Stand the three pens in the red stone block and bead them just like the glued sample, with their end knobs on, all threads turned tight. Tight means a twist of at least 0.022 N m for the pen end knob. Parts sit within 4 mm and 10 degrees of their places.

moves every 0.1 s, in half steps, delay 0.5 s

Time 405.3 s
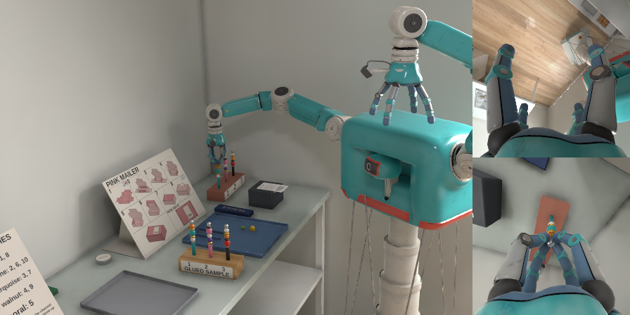C518 R470676790501600500446500584009t500488623i511500623m500510623r489500623e541613787 L594576558499600500424499565126t500573623i573500623m500427623r427500623e657558568

R500498500502620501500
R500498500500622500500
R502498501499622502500
R502498501502620501500
R502496501502620501500
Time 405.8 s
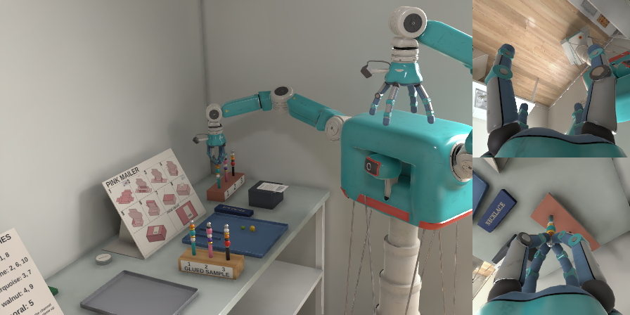C518 R470676790500600500552500585008t500488622i511500622m500509622r490500623e541612787 L594576558499600500424499565126t500573623i573500623m500427623r427500623e657558568

R500496500500620500500
R500498500500620500500
R500498500500620500500t500508496i488499494r511499494
R502498501502620501500
R502496501502620501500i488499494r511499494
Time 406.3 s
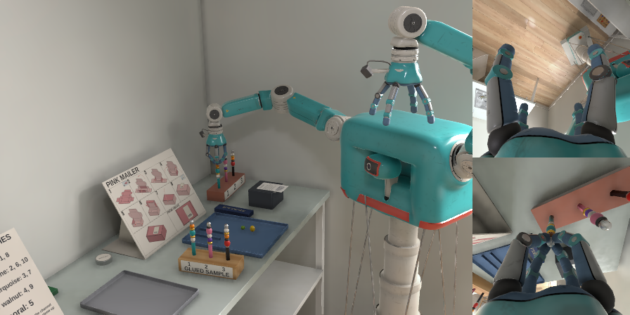C518 R470676790500600500600500490008t500488622i511500622m500509622r490500622e541612787 L594575558499600500424499565126t500573623i573500623m500427623r427500623e657558568

R502496501500620500500i488499493r511499494
R500498500500620500500i488499493m500491495r511499494
R500498500500622500500i488498493r511498494
R502498501500618500500i488498494r511498494
R502498501500602500500i488498494r511498494
